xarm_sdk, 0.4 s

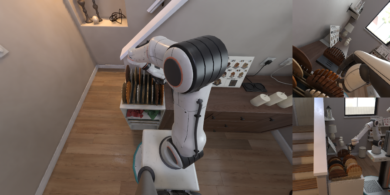R 531 69 236, 0 -14 -99, 2 -99 14, 14, tips 21 49 177, 33 83 178, 9 84 177, -14 57 93, -30 55 84. Base. Camera 12 160 811, 54 2 -84, 3 -100 0
arm.set_servo_cartesian([531.2, 68.9, 235.6, 172.2, 0.1, 1.0])
arm.set_gripper_position(85)
arm.move_thumb(20.8, 48.8, 176.8)
arm.move_index(33.3, 83.3, 178.1)
arm.move_middle(8.8, 83.9, 177.5)
arm.move_ring(-13.8, 57.2, 93.3)
arm.move_little(-30.3, 55.3, 84.4)
base.move(0.0, 0.0, 0.0)

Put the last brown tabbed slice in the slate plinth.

arm.set_servo_cartesian([528.8, 74.9, 231.8, 172.5, 0.4, -0.5])
arm.set_gripper_position(86)
arm.move_thumb(21.0, 48.2, 176.7)
arm.move_middle(8.8, 84.0, 177.4)
arm.move_ring(-13.9, 57.3, 93.4)
arm.move_little(-30.2, 55.3, 84.1)
